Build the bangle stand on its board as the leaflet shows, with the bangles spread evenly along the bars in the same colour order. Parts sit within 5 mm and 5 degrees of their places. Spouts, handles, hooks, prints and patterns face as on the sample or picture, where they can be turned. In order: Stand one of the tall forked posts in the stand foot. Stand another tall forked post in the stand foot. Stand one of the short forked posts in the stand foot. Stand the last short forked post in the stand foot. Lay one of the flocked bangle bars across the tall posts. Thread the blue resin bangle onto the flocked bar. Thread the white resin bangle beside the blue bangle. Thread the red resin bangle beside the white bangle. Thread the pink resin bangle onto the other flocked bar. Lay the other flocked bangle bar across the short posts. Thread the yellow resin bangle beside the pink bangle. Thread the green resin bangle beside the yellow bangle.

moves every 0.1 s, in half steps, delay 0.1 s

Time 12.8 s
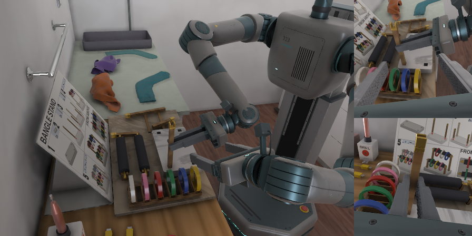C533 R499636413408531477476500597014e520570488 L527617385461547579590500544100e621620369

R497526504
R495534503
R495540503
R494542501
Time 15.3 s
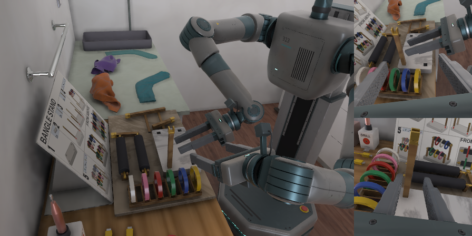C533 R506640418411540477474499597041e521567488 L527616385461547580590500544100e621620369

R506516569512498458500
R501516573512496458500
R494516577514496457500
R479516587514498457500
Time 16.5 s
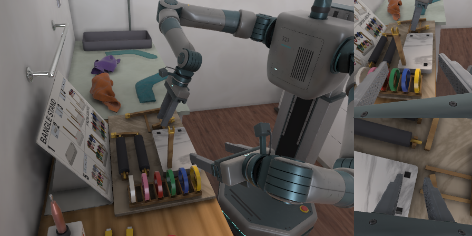C533 R489649466467594492467497594041e495563550 L527617385461547579590500544100e621620369

R446510606514496457500e500510580
R454506595514496457500
R462504584512498458500
R469500576515498459500
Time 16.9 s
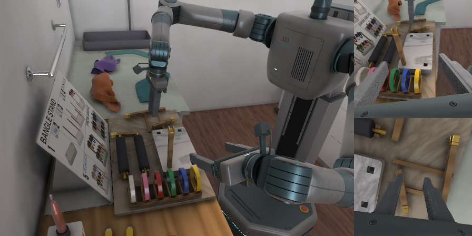C533 R480650485493600500464498593041e495564566 L527617385461547579590500544100e621620369

R474498569515498459500
R479496564515496459500
R481498561513496460500e496516475
R489508553511496468500e495518471
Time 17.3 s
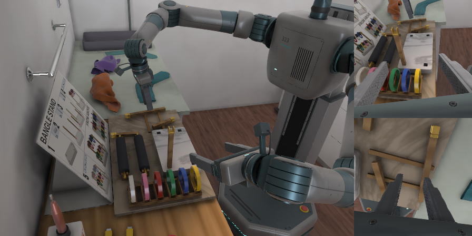C533 R475650497519598509463499593041e495568569 L527617385461547579590500544100e621620369

R498520541508498476500e495518473
R506528526506498486500e498524483
R509526513
R507516505
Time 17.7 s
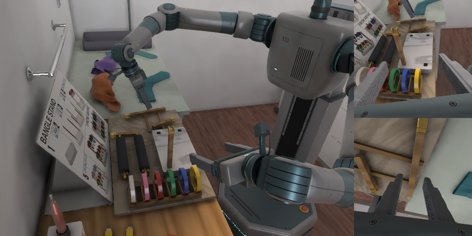C533 R474654503533593514461500592041e494571566 L527617385461547579590500544100e621620369

hold
hold
hold
hold
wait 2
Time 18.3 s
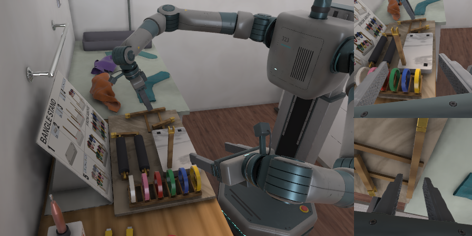C533 R474656504533593514461500592041e494572566 L527617385461547579590500544100e621620369

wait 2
R503506501500500500492
R506514504
R512528505
R514536506
R514536506
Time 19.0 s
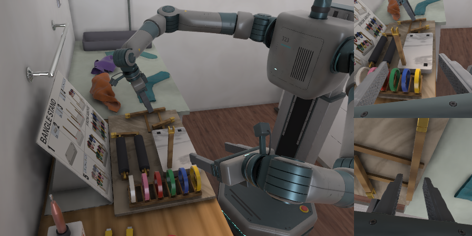C533 R475659504533593514461500592039e494573566 L527617385461547579590500544100e621620369

R512528505
R508516503
R505506502
hold
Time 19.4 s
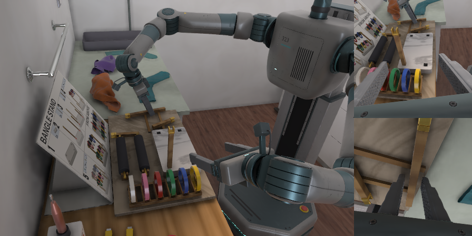C533 R477664505533593514461500592033e494576567 L527617385461547579590500544100e621620369

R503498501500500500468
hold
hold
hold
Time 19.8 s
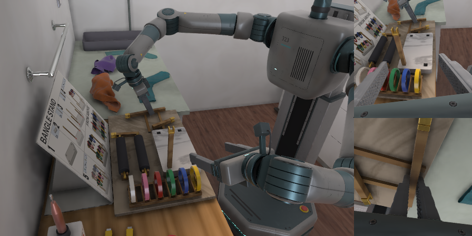C533 R477664505533593514461500592014e494576567 L527617385461547579590500544100e621620369

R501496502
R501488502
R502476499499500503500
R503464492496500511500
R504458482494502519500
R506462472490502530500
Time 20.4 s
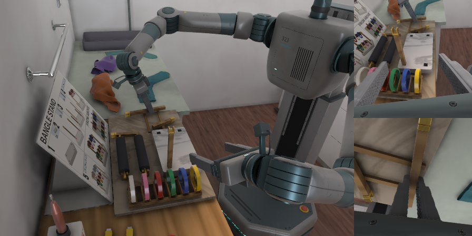C533 R477661504531594514461499592014e494574568 L527617385461547579590500544100e621620369

R505468466488504538500
R507472461485504541500
R507470456483504542500
R508468453485502541500e504466504
